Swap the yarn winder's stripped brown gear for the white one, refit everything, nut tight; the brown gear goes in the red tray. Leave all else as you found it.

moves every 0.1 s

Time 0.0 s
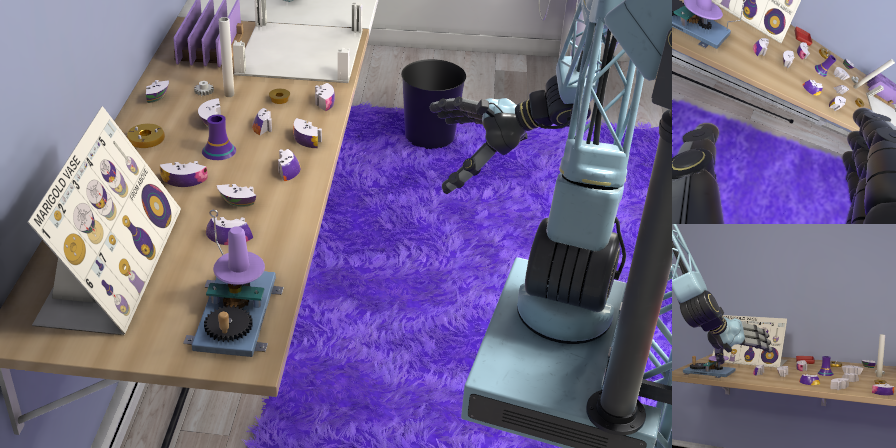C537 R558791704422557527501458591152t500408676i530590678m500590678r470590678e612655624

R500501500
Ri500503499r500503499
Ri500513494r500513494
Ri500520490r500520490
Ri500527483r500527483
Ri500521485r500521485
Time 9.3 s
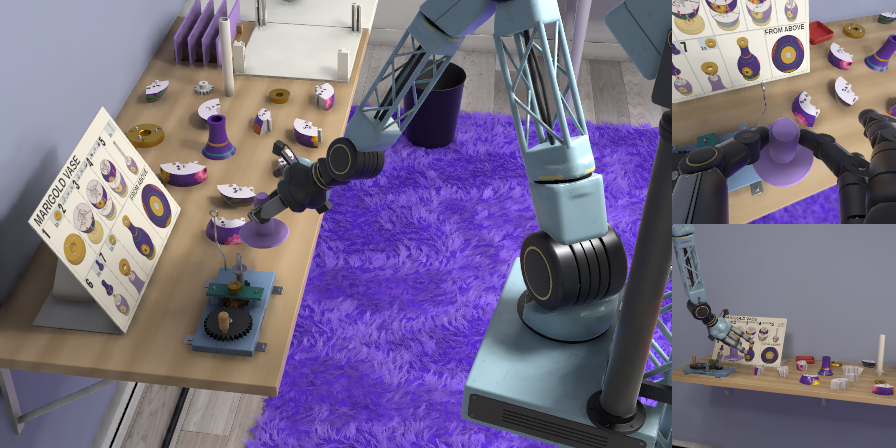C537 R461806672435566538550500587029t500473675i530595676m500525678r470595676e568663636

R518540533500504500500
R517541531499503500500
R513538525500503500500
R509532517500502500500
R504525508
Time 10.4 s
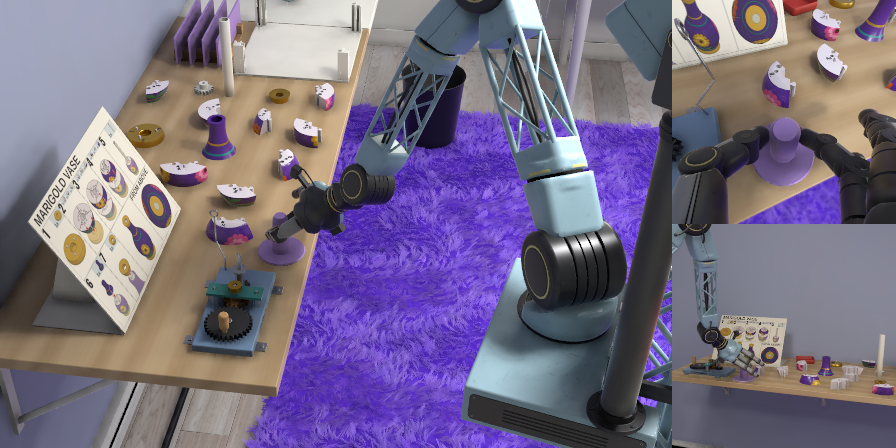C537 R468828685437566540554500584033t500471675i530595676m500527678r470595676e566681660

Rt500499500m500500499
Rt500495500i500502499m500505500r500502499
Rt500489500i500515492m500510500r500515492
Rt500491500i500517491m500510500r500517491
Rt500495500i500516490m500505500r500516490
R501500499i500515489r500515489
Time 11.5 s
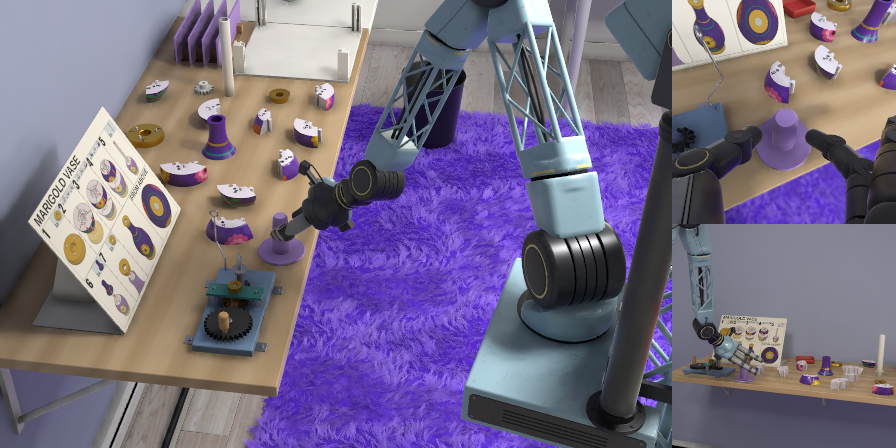C537 R474823681436566540554500584052t500462676i530620661m500537678r470620661e570675655

R520486485499489497500t500501500i500504496m500499500r500504496
R518486480499484496500t500505500m500495500e532479481
R517484474499481496500e532478477
R513481468499479495500t500505500i500505495m500496500r500505495e533479476
R506479462500478495500t500501500m500499500e536484479
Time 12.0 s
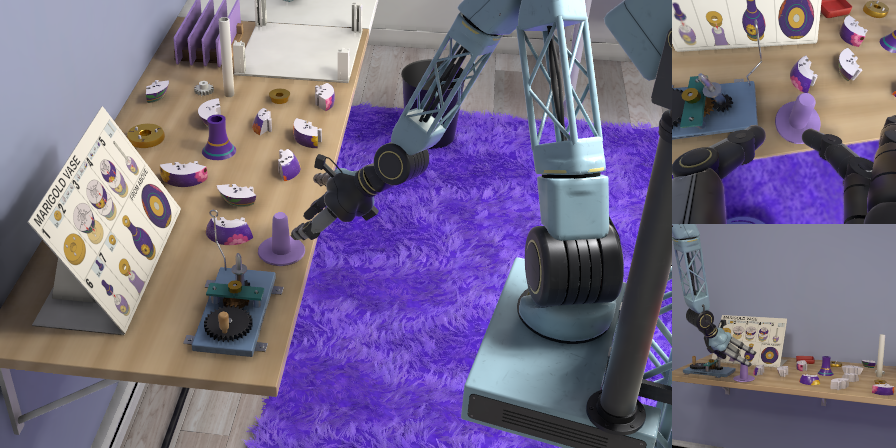C537 R482814669433571523530498595043t500466676i530619662m500532678r470619662e584665645

R496477457500477494500t500504499i500504496m500493499r500504496e532487482
R485478453502478493500t500501500i500505495m500499500r500505495e520489483
R475481454503480491500t500502500m500497500e504491484
R466487456504481488500t500508499i500503497m500490498r500503497
R461493462506481486500t500501501i500506495m500500501r500506495
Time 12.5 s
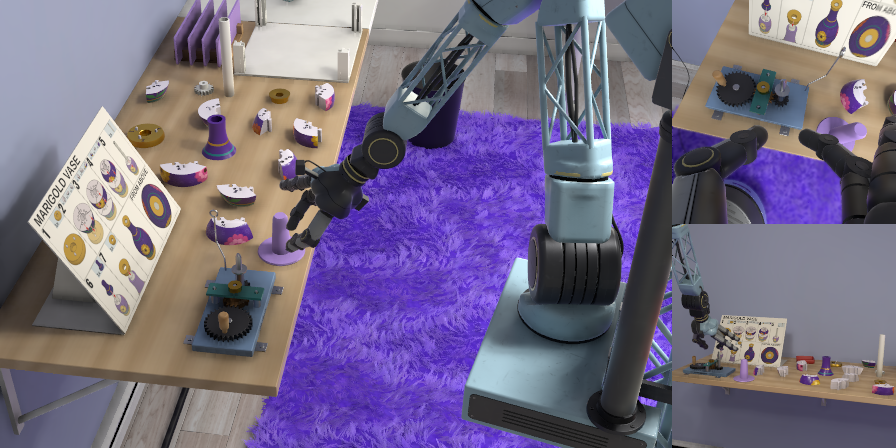C537 R475804647440580503495492600033t500470675i530618663m500526677r470618663e588660635

R460500470507482484500i500505496m500503501r500505496e469508510
R462506477507483483500t500497501e468519527
R464511487507484482500i500503497r500503497e464530539
R466517492506483481500e457536540
R468520496506483480500i500502498r500502498e449539535
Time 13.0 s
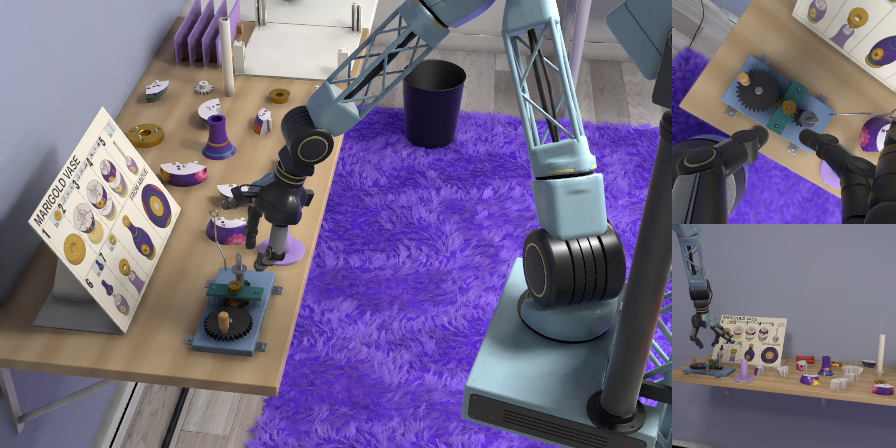C537 R457807636466594499462488592036t500469676i530622659m500529678r470622659e569670648

R471524500505483479500i500504496r500504496e445542529
R474526504505483479500
R480524505503485482500e450534509
R486518505502489487500
R494510503502494493500
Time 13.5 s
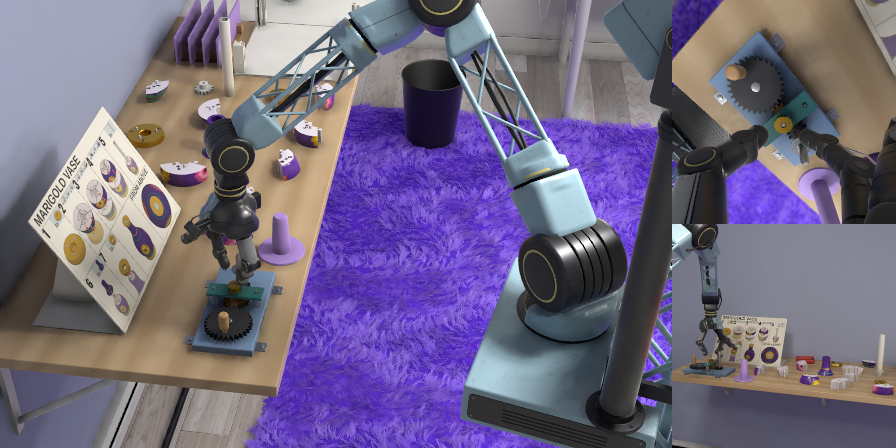C537 R446818637498600499437499578037t500469676i530622660m500529678r470622659e544689658

hold
hold
R500500500500500500500
hold
hold
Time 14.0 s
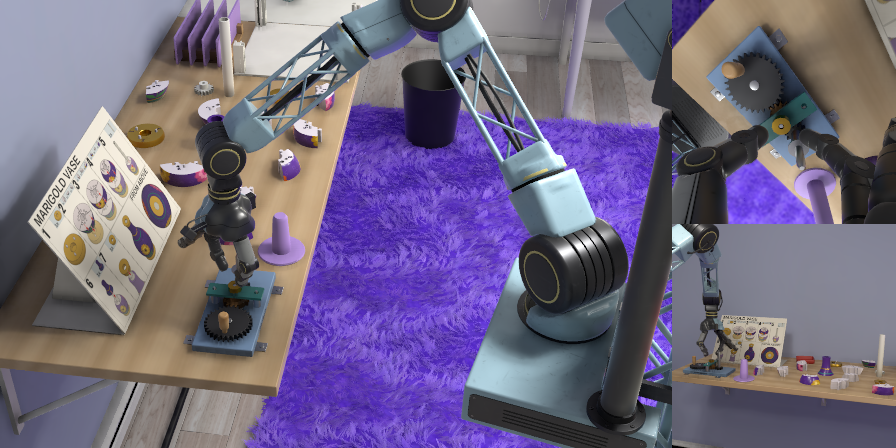C537 R445819638500600500435500576037t500469676i530622660m500529678r470622659e542690658

R502506499
R504512498
R503518498
R502518499
R501515500
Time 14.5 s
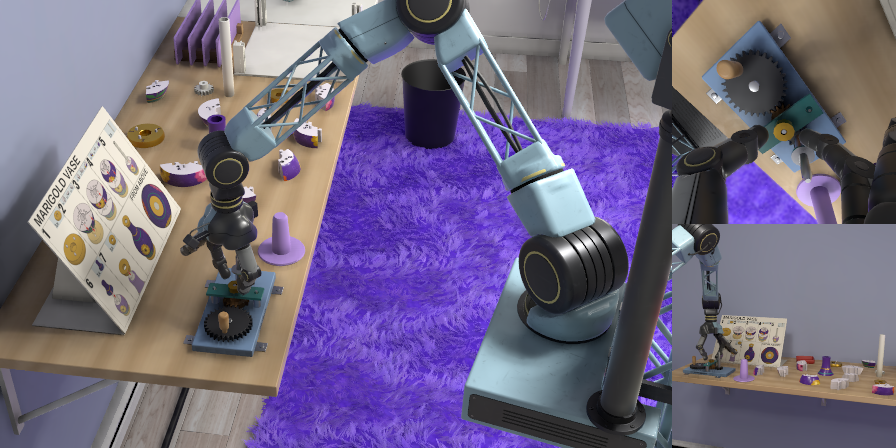C537 R446825637500600500435500576037t500469676i530622660m500529678r470622659e540692658

R500510500
R500506500
R500505500
hold
hold
R500502500
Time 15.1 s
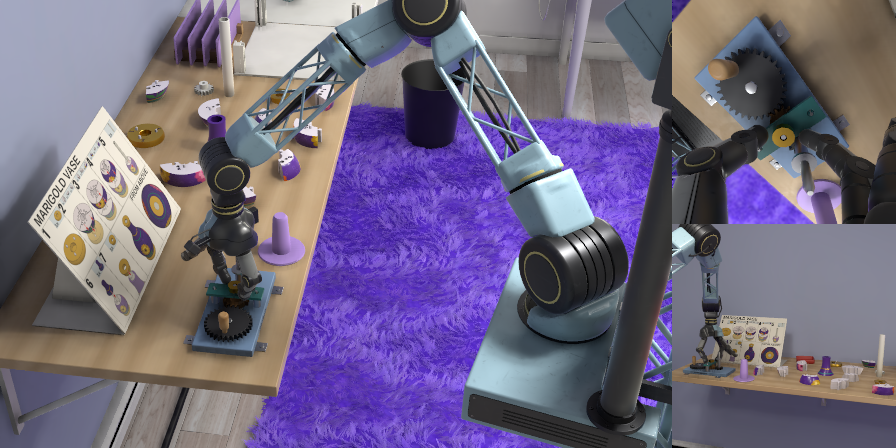C537 R446827637500600500435500576037t500469676i530622660m500528678r470622659e539693658

R500500500t500501500i500503497m500499501r500503497
Rm500496501
R501500500m500492500
Rm500494500
Rm500494500
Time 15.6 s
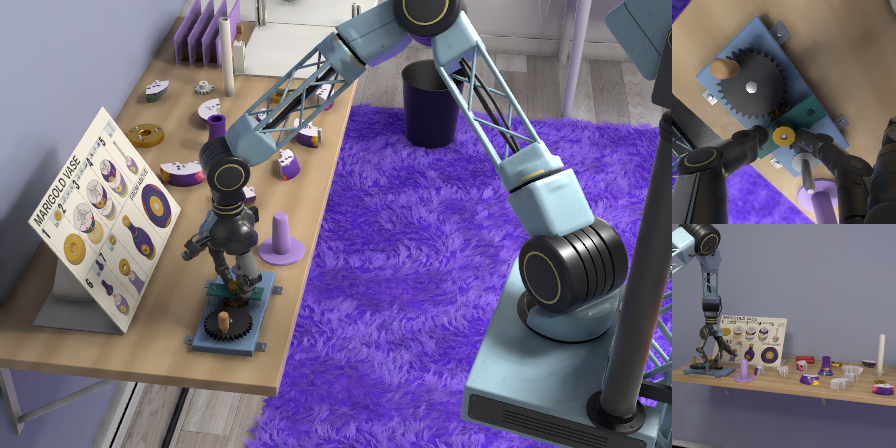C537 R446827638500600500435500576031t500469676i530621660m500523679r470621660e539693658

Rt500506498i500503497m500491497r500503497
R500501500t500519494i500500499m500473488r500500499
Rt500529488i500497503m500458476r500497503
Rt500529487i500494505m500455473r500494505
Rt500529487i500494505m500454473r500494505
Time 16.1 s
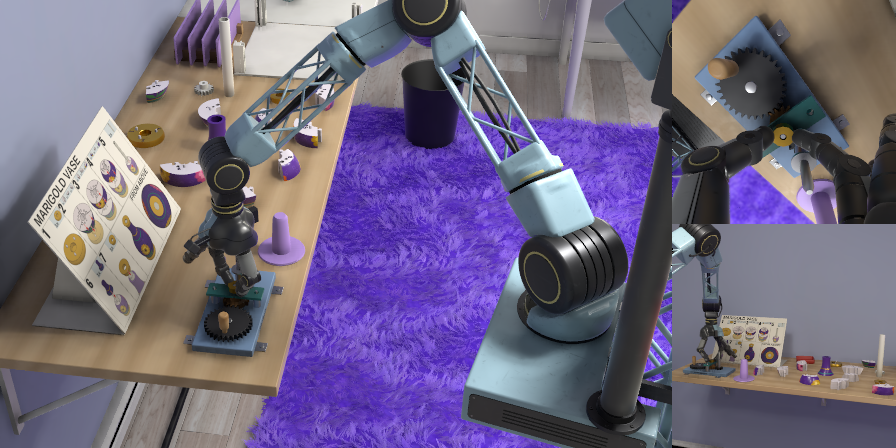C537 R446827638500600500435500576020t500476674i530616665m500519677r470616665e539693658

R500500499500497500500i500493505r500493505e504500503
R500500500500481500500i500495504r500495504e506506510
R500500500500463500500i500496503r500496503
R500501500500454500500e509515519
R500501500500452500500
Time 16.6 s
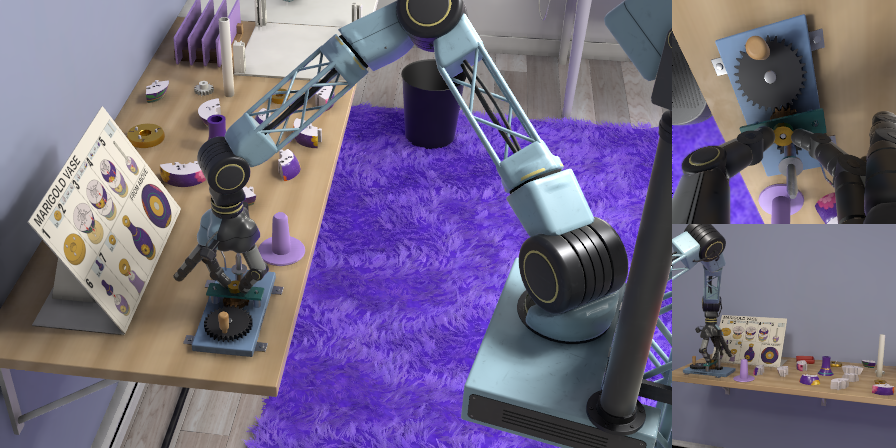C537 R446827638500600500407500536019t500477674i530608670m500519677r470608670e541698664

R500501500499453500500e509517519
R501501500500453500500e508517518
R501501500500453500500
R500501500500455500500e506516515
R500501500500463500500t500517493m500470486
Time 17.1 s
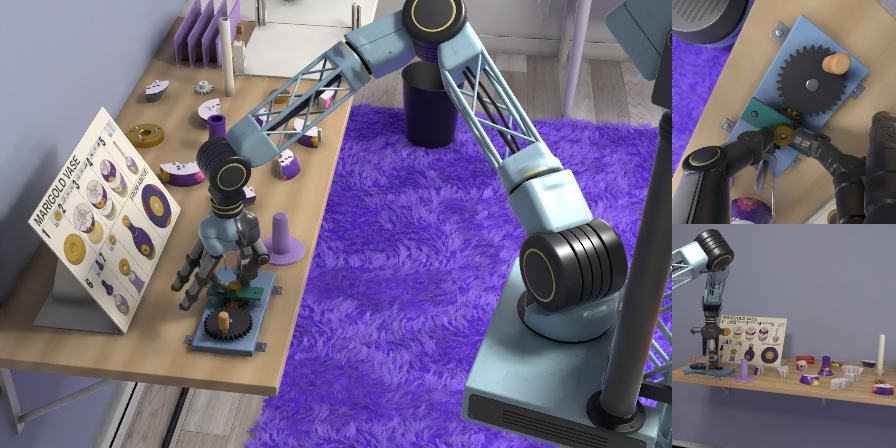C537 R446827637500600500410500457019t500477674i530608670m500519677r470608670e544707672

R500501500500479500500t500503499m500495498
Rt500499500m500499500
Rt500499500m500500499
Rt500499500
Rm500500499
Rt500497500m500502500
Rt500497500
Rt500497500
Ri500506496m500503500r500506496
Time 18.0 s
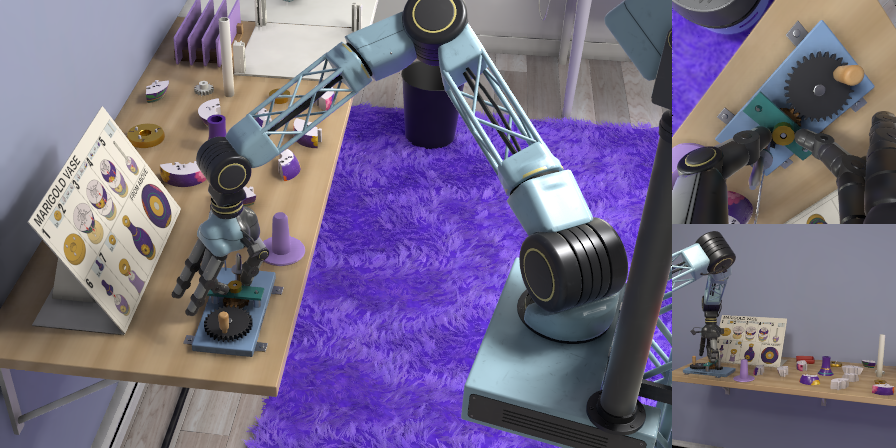C537 R446827638500600501415500447028t500472674i530608670m500523678r470608670e544709674

Rt500499501i500507495m500504500r500507495
R500501500499503500500
R500501500500511500500t500499501i500506496r500506496
R501501500500527500500i500505495r500505495e500488492
R500501500500540500500i500505496r500505496
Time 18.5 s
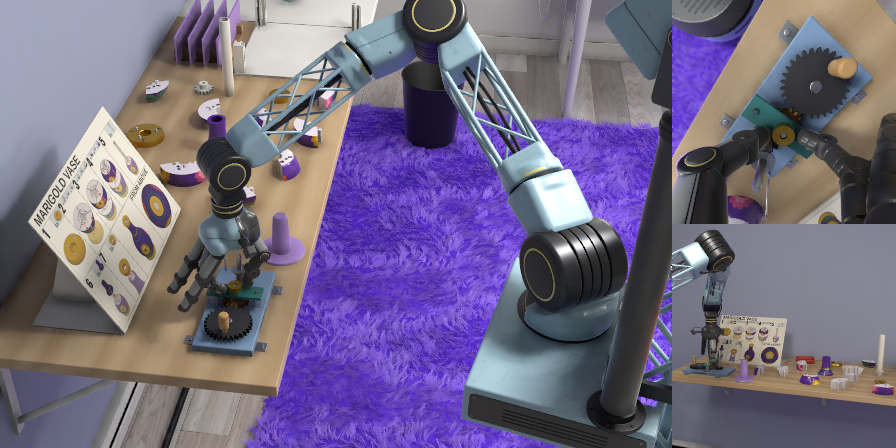C537 R446827637500600500408500462033t500471675i530616665m500527678r470616665e543707672

R501500500500547500500i500505495r500505495e498481485
R500501500500548500500
R500501499500548500500i500505496r500505496e497479482
R500501500501548500500e496480481
R500500500501546500500t500501500i500508493m500499500r500508493
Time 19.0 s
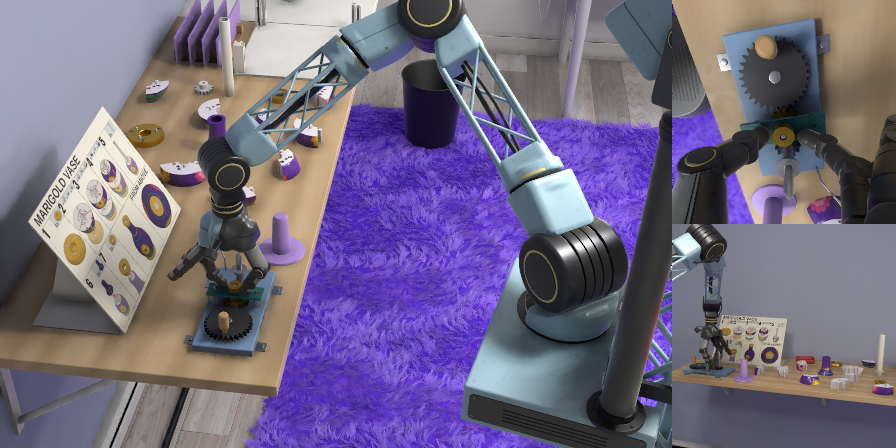C537 R446827637500600500407500536033t500471675i530618663m500527678r470618663e541698664

R500500500500538501500t500505500m500495500
R500500500500528501500t500508500m500492500e499488489
R501501501500515500500t500504500m500496500
Rt500504500m500496500
Rt500507498i500502498m500489496r500502498
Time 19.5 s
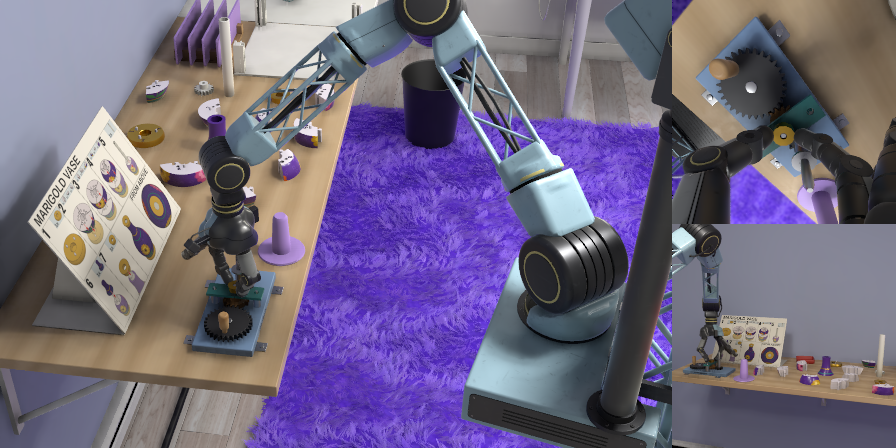C537 R446827638500600500436500577023t500475676i530622660m500522678r470622659e539693659

Rt500519492i500499501m500471487r500498501
R500502500500499500500t500528487i500495504m500459477r500495504
R500501500500486500500t500525489i500492506m500464481r500493506
R500501500500467500500t500520492i500491507m500470486r500494504e506509513
R500501500500455500500t500517493i500492506m500474488r500495503
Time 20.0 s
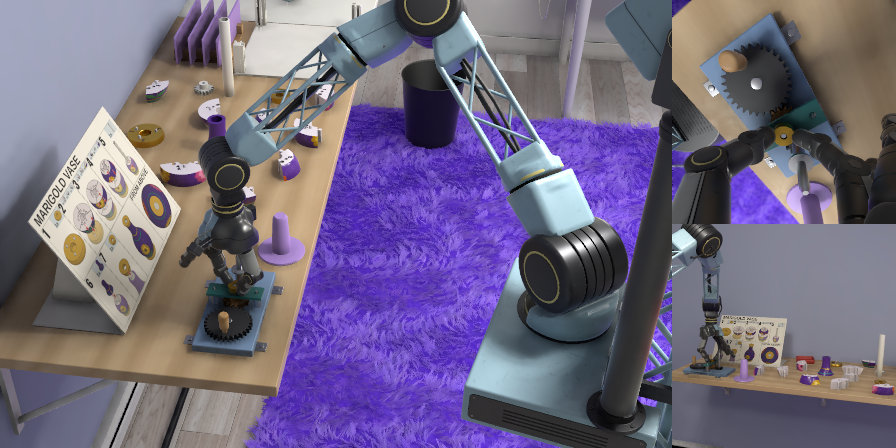C537 R446827638500600500421500562019t500477675i530614666m500520677r470612667e540695661

R500501500500452500500t500515494i500492505m500477490r500496503e509517520
R500501500500452500500t500513495i500496502m500479491r500493505
R500501500499453500500i500497502m500480492r500494504e508518519
R500501500499453500500t500512496i500494503m500481493r500499500
R499501500500457500500t500511496e506517515
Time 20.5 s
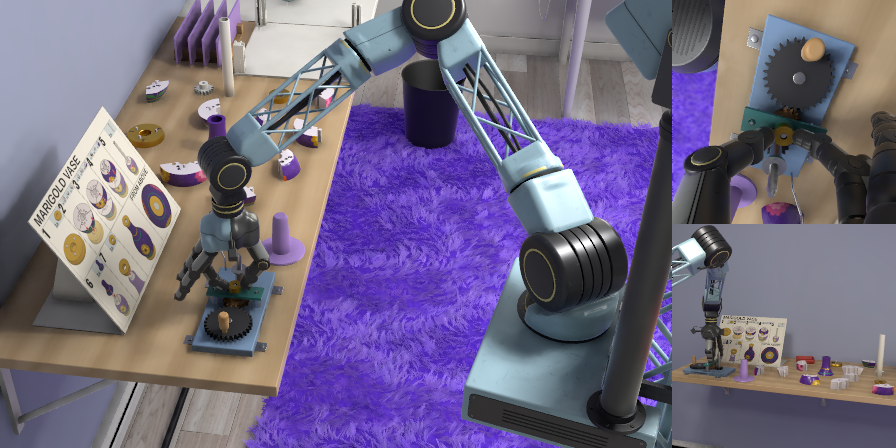C537 R446827638500600500401500483020t500477675i530605672m500520677r470603674e543705671

R500501500500462500500t500508497i500498501m500486495r500504497
R500501500500475500500t500503499i500504498m500495498r500503498
R500501500500488500500t500500499i500505497m500501500r500502499
R500501500500498500500t500499500
R500501500500506500500
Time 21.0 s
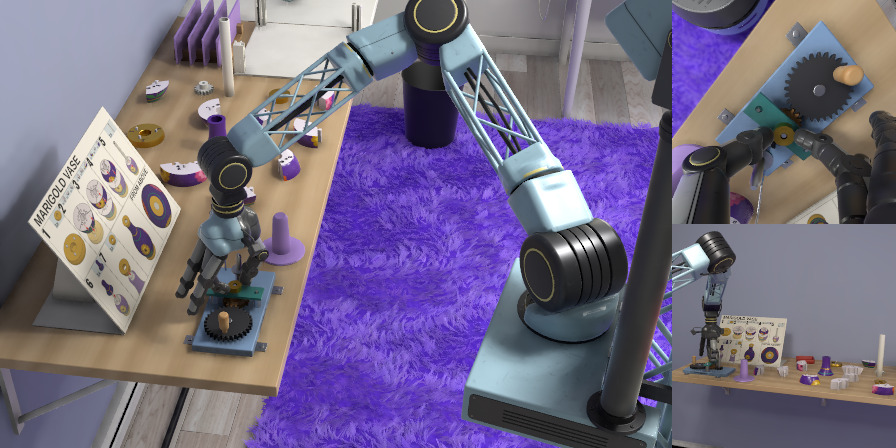C537 R446827638500600500415500447023t500475675i530606671m500522678r470602674e545709674

R500501500500522500500t500499500i500501500m500500499e498491493
R500501499500538500500t500497500i500503499m500503500r500503498
R500501500500546500500t500496500m500504500r500503498e496481485
R500501500500547500500t500496500
R500501500500548500500t500498500i500501499r500505497e496481483
